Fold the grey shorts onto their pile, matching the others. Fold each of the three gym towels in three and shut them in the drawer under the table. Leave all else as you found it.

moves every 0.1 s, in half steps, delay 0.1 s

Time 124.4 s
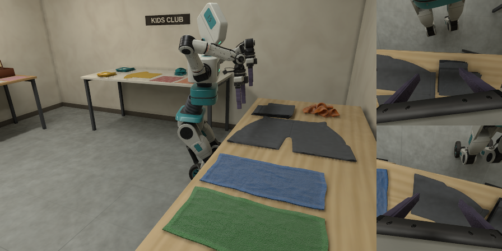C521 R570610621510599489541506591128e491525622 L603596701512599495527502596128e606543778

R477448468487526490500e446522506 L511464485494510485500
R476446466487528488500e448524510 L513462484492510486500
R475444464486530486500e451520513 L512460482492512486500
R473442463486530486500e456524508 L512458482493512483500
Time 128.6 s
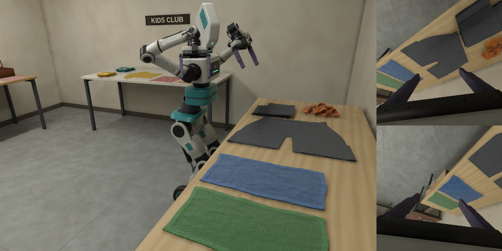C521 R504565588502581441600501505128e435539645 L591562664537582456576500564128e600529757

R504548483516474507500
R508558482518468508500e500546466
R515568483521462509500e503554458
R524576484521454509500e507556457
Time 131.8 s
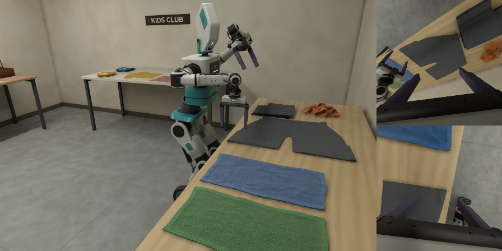C521 R555634591500600500409500542097e481568605 L593566664538583459571503570118e600529757

R500506500500502500460 L516532507498480507460
R500506500500500500460 L516534507498478507460
R500506500500500500460 L517536506499476509460
R498506501500500500468 L517536506499476509478
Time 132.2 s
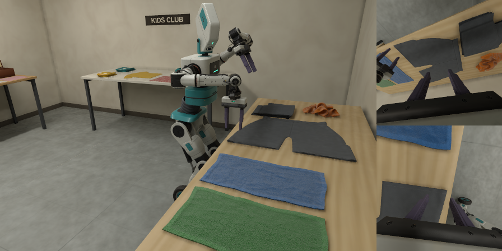C521 R555635591500600500410500543057e481568605 L596572666539584463560506579047e601531757

R498506501 L518540508499474509500
R501506502 L518542508500474511500
R501508502 L521544509498472511500
R500508500 L521546509498470511500
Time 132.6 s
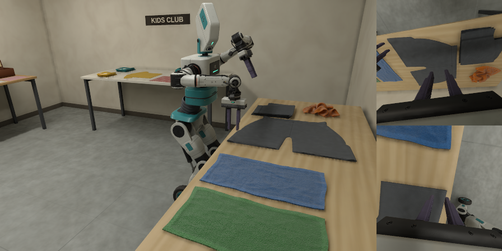C521 R555637591500600500410500543036e481568605 L600582668539588471540512591036e603535755

R500506500 L521546509498470511500
R500508500 L521548509498468511500
R501508502 L523550508498468511500
R499508503 L521552509500468511500
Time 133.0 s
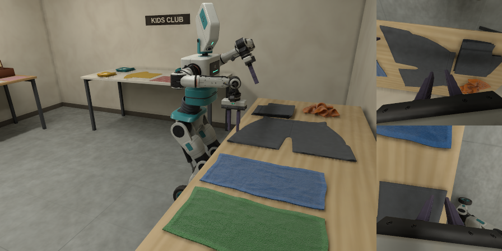C521 R555639591500600500410500543036e481569605 L605593669537591479516516597036e606540754

R498508501 L521552509500466511500
R500510500 L521550509499466513500
R500508500 L523552508497466514500
R501508502 L523552510498466511500
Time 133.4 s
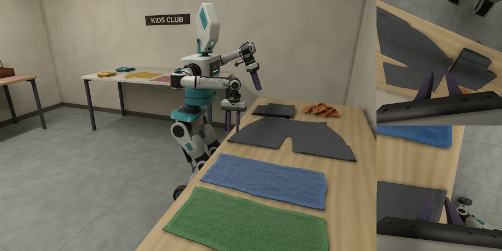C521 R555641592500600500410500543036e481569605 L610604671532594488489517598036e608546752

R500508500 L523552510498468511500
R498508501 L520552507498468511500
R498508501 L520552507498466511500
R500510500 L520550507498466511500
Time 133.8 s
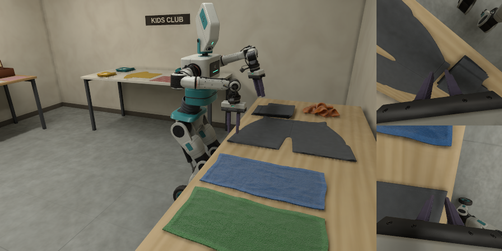C521 R555642592500600500410500543036e481569605 L614614673527596493466516593036e609551752

R500510500 L520548507498468511500
R501508502 L521548509498470511500
R501506502 L518548508498470511500
R500506500 L517546506498470511500
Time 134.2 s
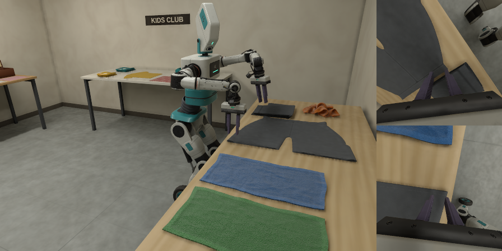C521 R555644592500600500410500543036e481570604 L619627675518598498441512580036e612559751

R500508500 L517544506498472511500
R498508501 L517542506497472510500
R500506500 L516540507499474509500
R500506500 L515536505499476509500
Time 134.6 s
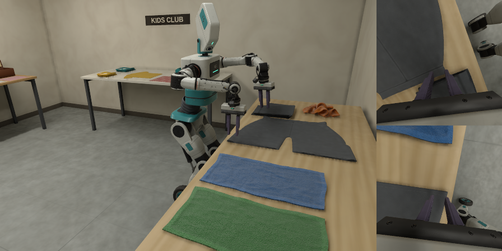C521 R555646592500600500410500543036e481570604 L622636676510599500425507565036e613566751

R500506500 L514534503499478509500
R500506500 L514534503498478507500
R500504500 L512530504498480507500
R500504500 L510528505498482507500
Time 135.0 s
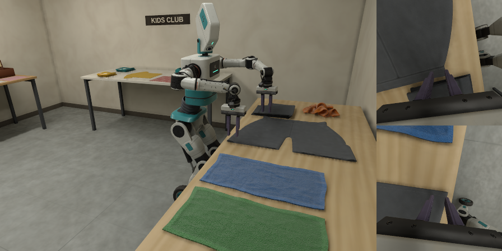C521 R555647592500600500410500543036e481570604 L625643677504600501415503552036e613571751

R501504502 L510524503498482505500
L510522503500484504500
R500502500 L507514502
hold
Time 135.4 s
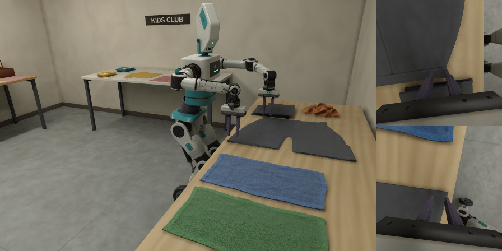C521 R555648592500600500410500543036e481570604 L627648678500600500410500543036e613573751

hold
hold
R498510501 L501508502
R496518501 L502518506498500501500
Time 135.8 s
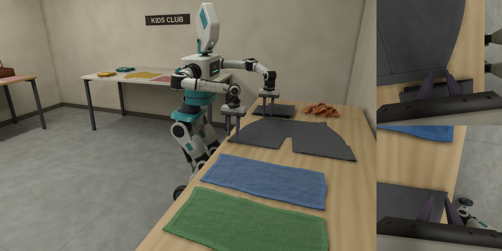C521 R555648592500600500410500543036e481570604 L627648678500600500410500543036e613574751

R496524501501500502500 L503524507
R499522503 L503522507
R499514503 L501514504
hold
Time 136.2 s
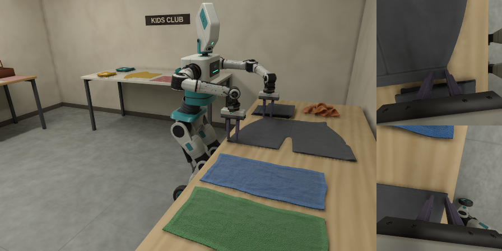C521 R554653593499600500410499543036e482571604 L628653679500600499410500543036e614576753

R500500500
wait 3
L500502500
R500504500 L500504500
R500506500 L500506500
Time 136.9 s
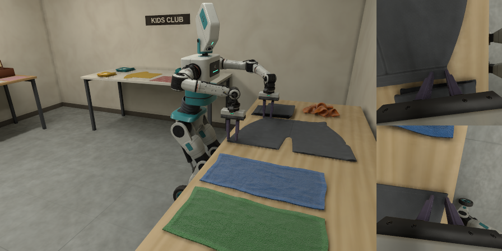C521 R554653593499600500410499543036e482571604 L628653679500600499410500543036e614576753

R500508500 L500508500
R500506500 L500508500
R500506500 L500506500
R500506500 L500506500
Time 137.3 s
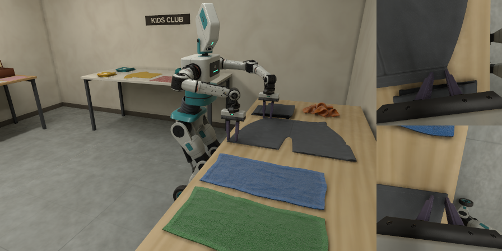C521 R554654593499600500410499543036e482571604 L628654679500600500410500543036e614577753

R500506500 L500508500
L500510500
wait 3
R500506500500500500497 L500508500500500500497
hold
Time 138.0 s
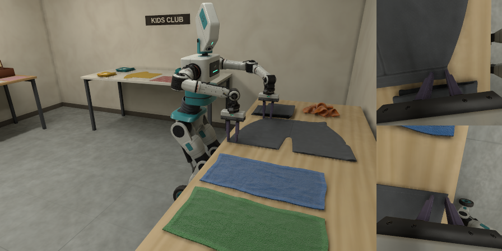C521 R554655593500600500410500543036e482571604 L628655679500600499410500543036e614577753

hold
L498510501503500501497
hold
R497506499501500502497 L498508501501500502497
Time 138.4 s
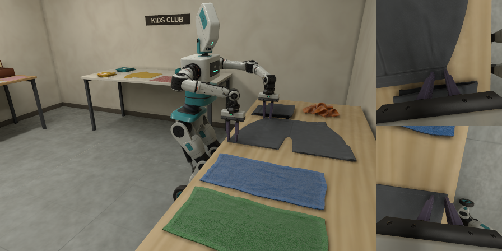C521 R554655593500600500410500543033e482572604 L628655679500600500410500543031e614577752

hold
R498506501501500502497 L500508500500500500497
hold
R498508501501500502497 L498510501501500502497
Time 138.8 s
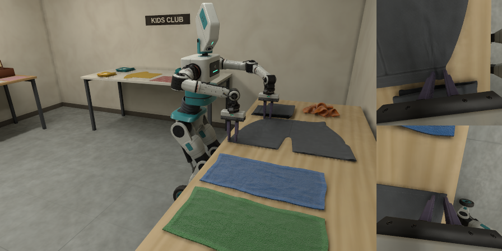C521 R554655593500600500410500543028e482572604 L628655679500600499410501543026e614577753

hold
R497506499501500502497 L499508503501500502497
hold
R496508500501500502497 L501508502502500499497
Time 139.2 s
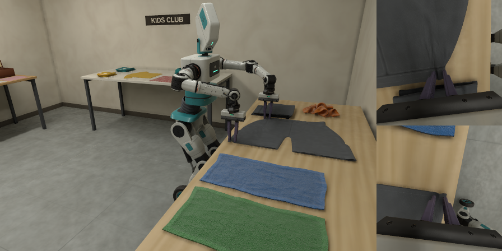C521 R555655593500600500410500543023e482572604 L628655679500600499410500543022e614577753

hold
R496508500501500502497 L501508502502500499497
hold
R496508500501500502497 L498508501501500502497
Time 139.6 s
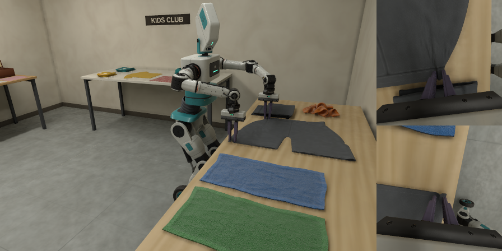C521 R555655593500600499410500543020e482572604 L628655679501600499410501543018e614577753

hold
R496508500501502502497 L501508502501500502497
hold
R497508499501500502497 L501508502502500499497
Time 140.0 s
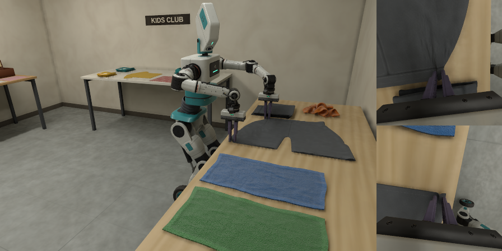C521 R555655593500600500410500543016e482572604 L628654679500600499410500543014e614577753

hold
R496508500501500502497 L501506502502500499497
hold
L501508502
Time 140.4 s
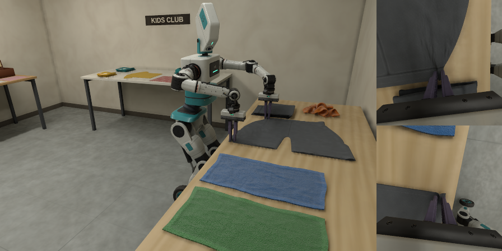C521 R555655593500600500410500543014e482572604 L628654679500600499410501543011e614577753

R496510500501500502497
R496508500
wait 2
R495508498499502503497
R495508498499502503507
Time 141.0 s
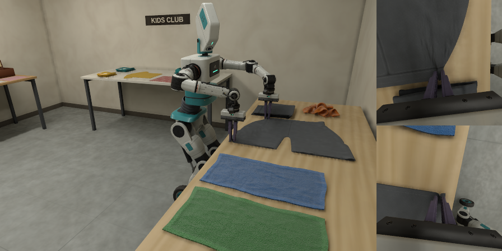C521 R555654593501600500410500543011e482572604 L628654679500600499410501543011e614577753

R497510497501500502507
hold
R495508498
hold
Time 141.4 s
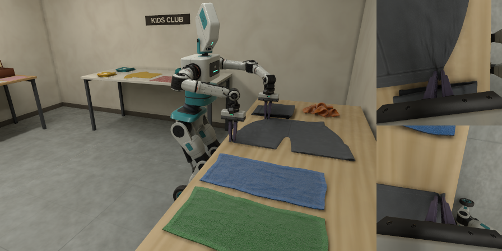C521 R555654593501600500410501543010e482572604 L628654679500600499410501543011e614577753

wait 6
R495508498499500503490 L501508502501500502494
L501508502501500502494
L501508502502500499494
L501508502502500499500
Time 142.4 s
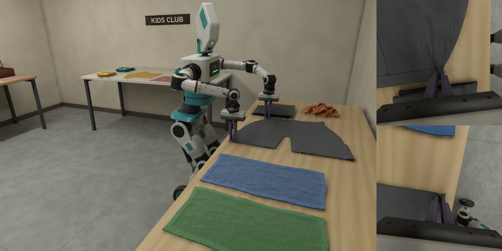C521 R555654593501600500409501542010e482572604 L628654679500600499410500543011e614577753

hold
L501508502
R495504498 L499504503
R493500498500500504500 L499500503503500501500
